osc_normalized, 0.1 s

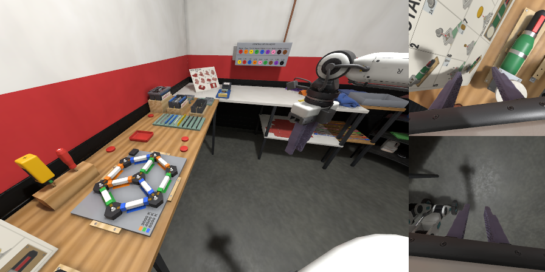R 344 -479 242, 0 0 -100, -7 -100 0, 35. L 253 502 206, 16 6 -99, -5 -100 -7, 71. Base. Head -26 34. Camera 150 -38 544, 74 -36 -56, -43 -90 0

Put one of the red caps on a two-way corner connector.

[0.000, 0.000, 0.000, 0.000, 0.000, 0.000, 0.46, -0.094, 0.120, -0.015, -0.019, 0.036, -0.025, -0.11, 0.000, 0.000, 0.000, 0.000, 0.000]
